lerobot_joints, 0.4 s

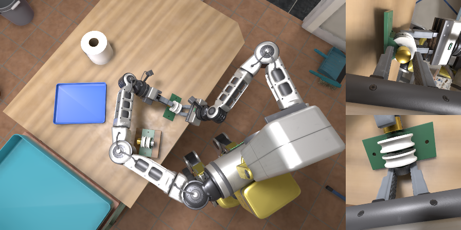R joints 94 13 -108 126 -142 68 91, 363 75 26, 53 42 -74, 61 -79 -1, 24. L joints 81 34 -87 68 -41 101 -20, 416 116 67, -65 -53 -54, -49 -24 84, 34. Torso joints 415. Base. Camera 189 229 1026, 17 -10 -98, -51 -86 0
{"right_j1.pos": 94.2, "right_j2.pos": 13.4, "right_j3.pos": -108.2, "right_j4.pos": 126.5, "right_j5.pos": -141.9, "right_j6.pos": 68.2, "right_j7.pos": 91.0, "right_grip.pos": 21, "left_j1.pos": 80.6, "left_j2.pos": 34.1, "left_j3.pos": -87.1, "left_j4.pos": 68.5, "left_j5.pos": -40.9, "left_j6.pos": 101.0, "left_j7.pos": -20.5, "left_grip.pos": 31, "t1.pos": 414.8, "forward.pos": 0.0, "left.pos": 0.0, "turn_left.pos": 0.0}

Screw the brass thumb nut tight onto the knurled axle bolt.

{"right_j1.pos": 93.7, "right_j2.pos": 13.4, "right_j3.pos": -108.5, "right_j4.pos": 126.5, "right_j5.pos": -142.9, "right_j6.pos": 68.2, "right_j7.pos": 91.4, "right_grip.pos": 0, "left_j1.pos": 86.2, "left_j2.pos": 33.9, "left_j3.pos": -97.6, "left_j4.pos": 68.5, "left_j5.pos": -34.7, "left_j6.pos": 97.7, "left_j7.pos": 25.4, "left_grip.pos": 31, "t1.pos": 417.9, "forward.pos": 0.0, "left.pos": 0.0, "turn_left.pos": 0.0}
